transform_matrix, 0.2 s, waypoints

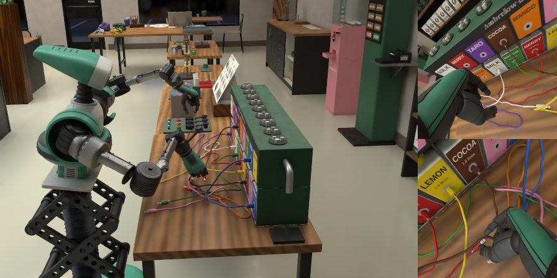R 514 68 72, 27 69 -67, 48 -70 -53, 11, tips 14 28 125, 15 65 125, 6 43 74, -10 40 66, -21 39 59. L 471 331 263, 0 0 -100, -98 -18 0, 13, tips 15 -27 124, 15 -67 126, 6 -44 74, -10 -40 66, -21 -39 60. Base. Camera 452 -1653 875, 5 93 -36, 100 -6 -2
right matrix: 0.837 0.477 0.268 0.514 0.180 -0.703 0.688 0.068 0.517 -0.528 -0.674 0.072; gripper: 0.011; thumb: 0.014 0.028 0.125; index: 0.015 0.065 0.125; middle: 0.006 0.043 0.074; ring: -0.010 0.040 0.066; little: -0.021 0.039 0.059
left matrix: 0.179 -0.984 0.002 0.471 -0.984 -0.179 -0.001 0.331 0.002 -0.001 -1.000 0.263; gripper: 0.013; thumb: 0.015 -0.027 0.124; index: 0.015 -0.067 0.126; middle: 0.006 -0.044 0.074; ring: -0.010 -0.040 0.066; little: -0.021 -0.039 0.060
base: 0.000 0.000 0.000

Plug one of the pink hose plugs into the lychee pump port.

right matrix: 0.834 0.487 0.260 0.513 0.196 -0.702 0.685 0.068 0.516 -0.520 -0.680 0.075; thumb: 0.015 0.029 0.125; index: 0.015 0.066 0.125; middle: 0.006 0.043 0.075; ring: -0.010 0.040 0.067
left matrix: 0.179 -0.984 0.001 0.471 -0.984 -0.179 -0.001 0.331 0.002 -0.001 -1.000 0.263; index: 0.015 -0.067 0.125; ring: -0.010 -0.041 0.066
